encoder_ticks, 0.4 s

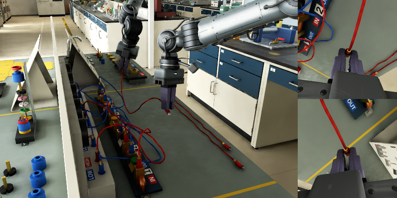R joints 4 46 -60 108 -33 -73 33, 256 -248 132, 19 -23 -95, 87 -41 27, 11. L joints -18 35 -44 110 3 -77 -17, 219 211 129, 11 18 -98, -91 -38 -17, 11. Torso joints 736. Base. Camera 535 960 493, -29 -87 -39, -95 32 0
2088,2576,1368,3274,1672,1220,2424,11,1843,2448,1550,3303,2082,1170,1857,11,736,0,0,2048

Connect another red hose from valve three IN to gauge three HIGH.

2085,2632,1417,3318,1754,1352,2475,0,1749,2337,1762,3348,1948,1273,1863,0,737,0,0,2048
